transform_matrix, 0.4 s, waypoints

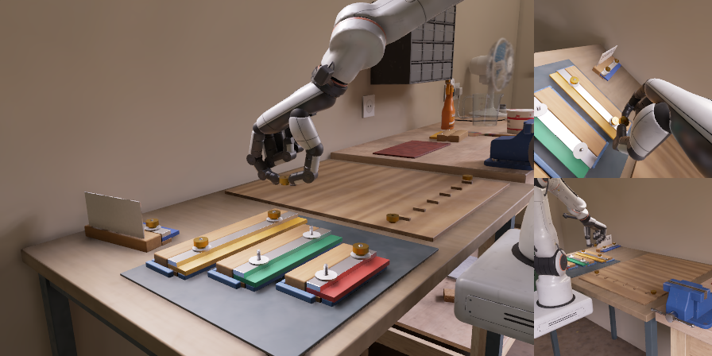R 493 247 104, 1 -1 -100, 97 22 1, 8, tips 24 45 154, 25 85 156, 9 63 89, -14 61 79, -32 59 72. Camera -38 858 317, 67 -71 -24, -73 -68 -4
matrix: -0.222 0.975 0.010 0.493 0.975 0.222 -0.013 0.247 -0.015 0.007 -1.000 0.104; gripper: 0.008; thumb: 0.024 0.045 0.154; index: 0.025 0.085 0.156; middle: 0.009 0.063 0.089; ring: -0.014 0.061 0.079; little: -0.032 0.059 0.072

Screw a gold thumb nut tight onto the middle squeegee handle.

matrix: -0.453 0.891 -0.003 0.430 0.891 0.453 -0.002 0.376 -0.001 -0.003 -1.000 0.100; gripper: 0.000; thumb: 0.025 0.052 0.151; index: 0.026 0.078 0.153; middle: 0.009 0.064 0.089; ring: -0.015 0.061 0.080; little: -0.031 0.059 0.072
